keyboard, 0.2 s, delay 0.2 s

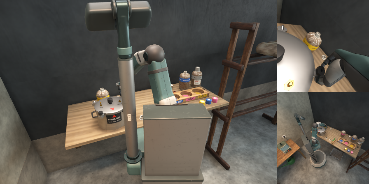R -154 584 1089, 0 100 0, -50 0 87, 20, tips 15 23 124, 15 71 125, 7 44 64. Base. Camera 762, -2 46 89, 100 4 0

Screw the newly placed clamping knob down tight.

> d2 r1 w2 thumb 0 -1 0 index 0 1 0 middle -1 0 3
